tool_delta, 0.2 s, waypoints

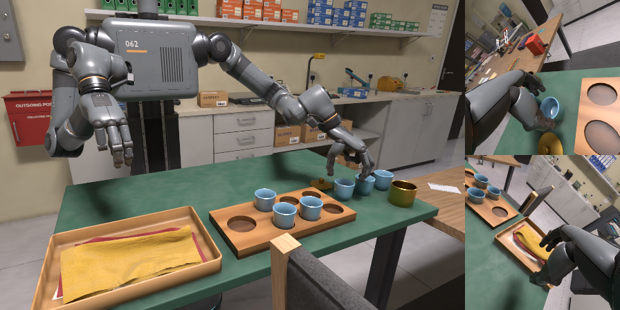R -249 202 565, 0 100 0, 56 0 -83, 61, tips 17 8 124, 27 85 125, 6 86 125, -13 40 67. L 321 301 700, 1 100 0, -93 1 36, 64, tips 17 -6 123, 27 -87 125, 6 -88 125, -13 -40 67. Base. Camera 381, 0 34 94, 100 -1 0

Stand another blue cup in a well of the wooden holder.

R500500500500500500501t500500500i500500500m500500500r500500500 L500501501500500500501t500500500i500500500m500500500r500500500
